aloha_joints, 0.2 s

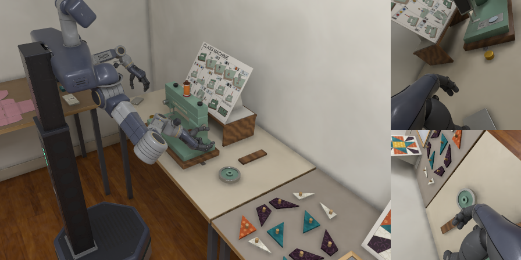R joints 80 69 -128 121 -12 -77 -126, 469 -347 954, 100 -5 -6, -8 -67 -74, 50, tips 15 14 124, 23 80 125, 7 80 126, -10 40 66, -21 39 59. L joints 81 58 -79 80 89 -73 -59, 460 377 880, 0 -2 -100, -64 77 -1, 68, tips 15 -6 124, 24 -88 125, 7 -89 125, -10 -40 66, -22 -39 60. Torso joints 597. Base. Camera -303 -1429 1879, 45 70 -56, 84 -54 1
[1.421, 1.020, -1.385, 1.393, 1.557, -1.282, -1.037, 0.71, 0.015, -0.006, 0.124, 0.024, -0.088, 0.125, 0.007, -0.089, 0.125, -0.010, -0.040, 0.066, -0.022, -0.039, 0.060, 1.394, 1.212, -2.233, 2.104, -0.212, -1.339, -2.205, 0.52, 0.015, 0.014, 0.124, 0.023, 0.080, 0.125, 0.007, 0.080, 0.126, -0.010, 0.040, 0.066, -0.021, 0.039, 0.059, 0.597, 0.000, 0.000, 0.000]

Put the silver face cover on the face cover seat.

[1.440, 0.984, -1.408, 1.331, 1.549, -1.273, -1.152, 0.71, 0.015, -0.005, 0.124, 0.023, -0.088, 0.125, 0.007, -0.088, 0.125, -0.010, -0.040, 0.066, -0.021, -0.039, 0.059, 1.414, 1.265, -2.220, 2.021, -0.243, -1.195, -2.189, 0.53, 0.015, 0.014, 0.124, 0.023, 0.080, 0.125, 0.007, 0.080, 0.126, -0.010, 0.040, 0.066, -0.021, 0.039, 0.059, 0.595, 0.000, 0.000, 0.000]
